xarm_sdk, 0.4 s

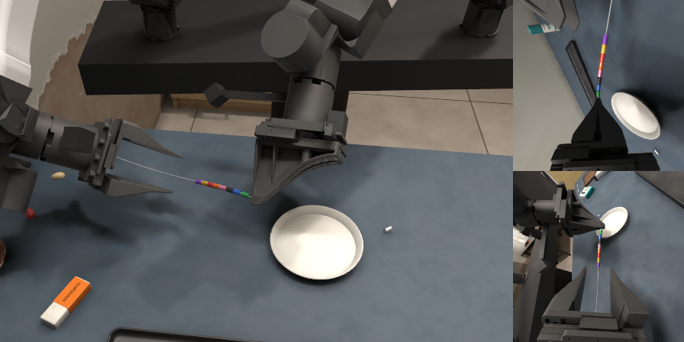R 463 -247 88, -12 86 -50, 68 -30 -67, 42. L 498 -137 78, 77 -21 -60, -52 33 -79, 0. Camera 913 -154 525, -72 3 -70, 3 100 1
right.set_servo_cartesian([463.3, -246.7, 87.6, -127.1, -33.4, 30.4])
right.set_gripper_position(472)
left.set_servo_cartesian([497.7, -136.7, 78.1, -127.3, 8.6, -111.7])
left.set_gripper_position(0)

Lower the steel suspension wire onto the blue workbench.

right.set_servo_cartesian([464.5, -265.1, 85.3, -124.9, -32.1, 27.9])
left.set_servo_cartesian([490.0, -128.8, 71.8, -128.6, 13.7, -110.2])
